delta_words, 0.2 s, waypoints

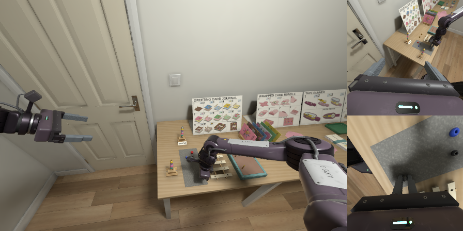R 167 718 310, -1 100 0, 18 0 98, 13. L -335 315 313, 62 62 48, 59 5 -81, 110. Base. Camera 734, 0 63 78, 100 0 0

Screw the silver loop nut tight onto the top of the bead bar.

R left 2 up 12 tipaway 0 close 13 L right 0 tipaway 0 B500500500
